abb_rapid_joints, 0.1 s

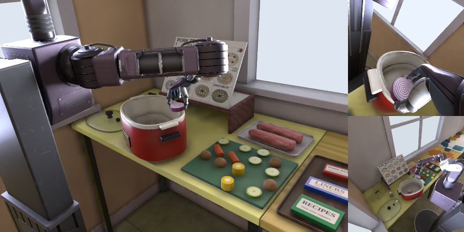R joints 94 64 -108 104 126 -64 -66, 399 -197 214, -14 -2 -99, -9 100 -1, 33, tips 13 9 105, 13 71 105, 5 38 53, -8 35 47, -18 34 43. Torso joints 801. Base. Camera -389 -758 628, 73 54 -43, 56 -82 -8
MoveAbsJ [94.2,63.8,-108.1,103.9,126.0,-63.8,-65.7], vmax, fine, tool0;
g_MoveTo 33.1;
Set_thumb [12.7,8.6,104.6];
Set_index [12.9,71.1,105.4];
Set_middle [5.3,37.6,53.1];
Set_ring [-8.3,34.8,47.5];
Set_little [-18.2,34.3,43.3];
Set_torso [801.4];
Set_base [0.0,0.0,0.0];

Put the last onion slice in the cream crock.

MoveAbsJ [92.9,55.9,-110.9,106.0,125.1,-56.9,-63.2], vmax, fine, tool0;
g_MoveTo 17.8;
Set_thumb [13.3,20.3,103.5];
Set_index [13.6,60.1,105.0];
Set_middle [5.3,37.6,53.0];
Set_ring [-8.4,34.9,47.2];
Set_little [-17.9,34.3,43.3];
